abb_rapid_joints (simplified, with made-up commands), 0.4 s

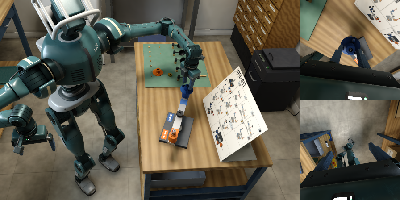R joints 136 102 -113 135 -80 112 -105, 258 -386 265, 0 -1 -100, -62 -78 1, 110. L joints 80 67 -73 99 87 -98 102, 455 367 215, 2 0 -100, 94 -34 1, 44. Torso joints 461. Base. Camera 931 -548 1182, -42 53 -74, 76 65 4
T_ROB_R: MoveAbsJ [135.8,101.7,-112.6,135.0,-80.2,112.0,-104.5], v10, fine, tool0;
T_ROB_R: g_MoveTo 110.0;
T_ROB_L: MoveAbsJ [80.2,66.6,-72.7,99.3,87.0,-98.1,102.1], v10, fine, tool0;
T_ROB_L: g_MoveTo 43.5;
Set_torso [460.9];
Set_base [0.0,0.0,0.0];

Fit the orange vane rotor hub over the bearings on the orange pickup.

T_ROB_R: MoveAbsJ [135.8,101.7,-112.7,135.0,-80.2,112.0,-104.6], v10, fine, tool0;
T_ROB_L: MoveAbsJ [78.7,80.6,-70.1,111.3,91.0,-98.0,100.6], v200, fine, tool0;
T_ROB_L: g_MoveTo 43.3;
Set_base [-0.1,0.1,0.0];
